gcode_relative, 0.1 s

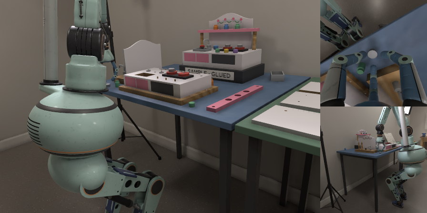R 175 249 799, 0 0 -100, 86 51 0, 38, tips 0 -27 146, 23 14 146, -24 13 146. Base. Camera -485 -850 1060, 64 69 -32, 72 -70 -7

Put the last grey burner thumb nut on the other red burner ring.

G91 G1 X-1.9 Y-1.1 Z-7.1 A0.0 B0.0 C0.5 S38.6
